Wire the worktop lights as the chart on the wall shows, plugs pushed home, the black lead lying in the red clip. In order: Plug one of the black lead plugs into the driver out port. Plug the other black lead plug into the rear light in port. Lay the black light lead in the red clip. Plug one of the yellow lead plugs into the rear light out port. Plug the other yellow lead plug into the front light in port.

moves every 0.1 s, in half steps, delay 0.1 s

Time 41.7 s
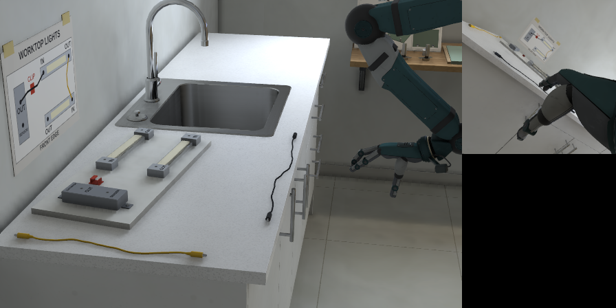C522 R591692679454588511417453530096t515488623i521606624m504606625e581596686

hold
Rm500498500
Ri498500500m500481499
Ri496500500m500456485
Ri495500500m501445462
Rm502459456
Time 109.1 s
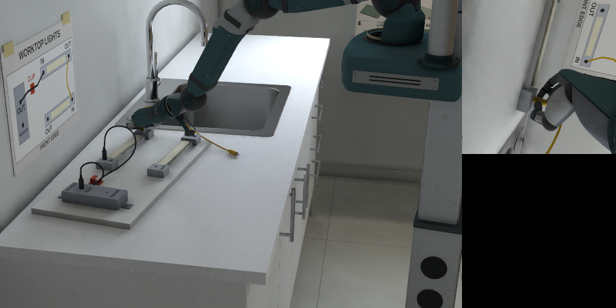C522 R435693774471557577406497467003t516534606i518559608m506545563e521588722

Rt500491499i498513499m500500506
Rt501495499i499508499m500500506
Ri500501500m500500505
Rm500499504
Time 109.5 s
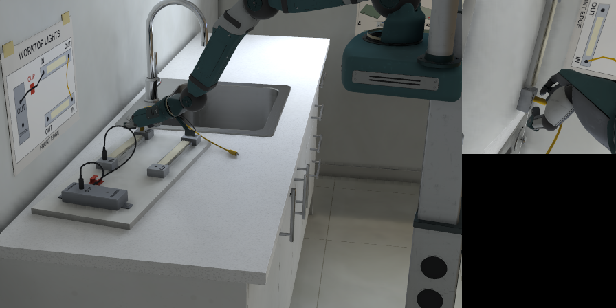C522 R435693774471557577406497467020t516524606i517572607m506545569e521588723

Rm500499504
hold
R498500502m500500503
Rm500500503
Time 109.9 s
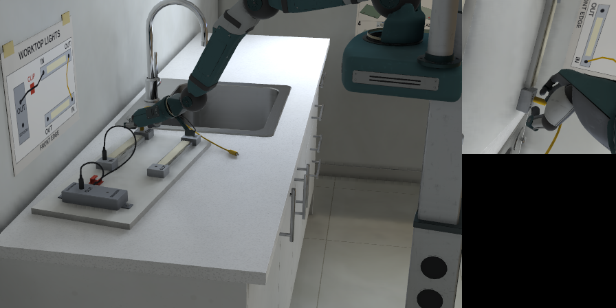C522 R435693774471557577406497467019t517524606i517571607m506544573e521588722

hold
hold
R509486480500498500500t500501500
R519470460500496500500t500503499i500497499m499500500
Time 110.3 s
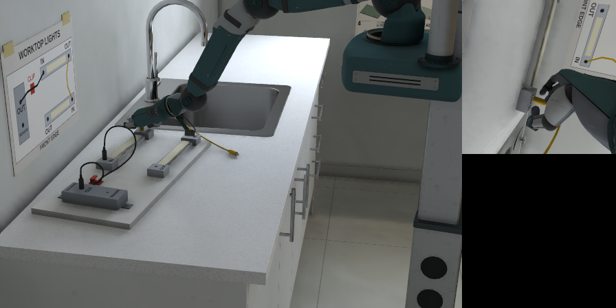C522 R435692774471557577406497467018t517524606i517571607m506543574e521588722

R541458454t501507498i501493498m500500497
R566456458497500496500t501511497i502489496
R586468468493504495500t500500501i500499500m501500500
R600486478493506495500t499496502i499504502m500500502
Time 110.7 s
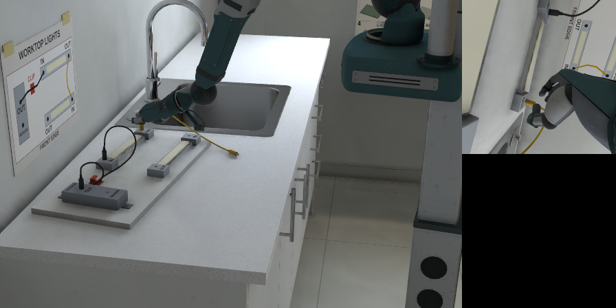C522 R443685765470558576406497465009t518530604i518564605m506543573e520572721

R607504483493508495500t500494502
R609514483493508495500t500497501
R609518483493510495500
R601516486493510497500
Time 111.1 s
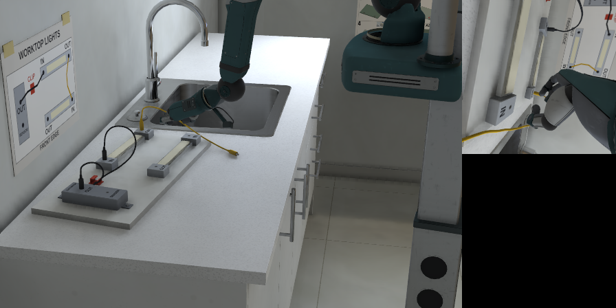C522 R465685760476563574405499470014t517527606i517568607m506543574e522563723

R564510493
R524506500500502498500
hold
hold
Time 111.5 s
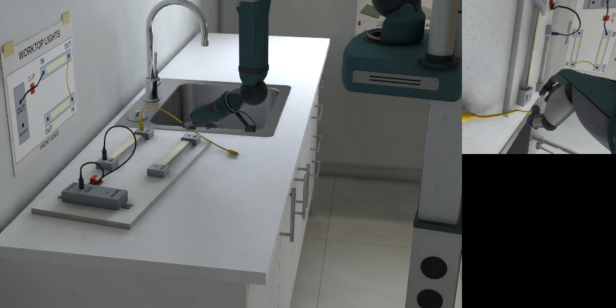C522 R479687757480565573403499474015t517526607i517568607m506543574e523562725

hold
hold
R516502497498502500500
R535506494498504498500
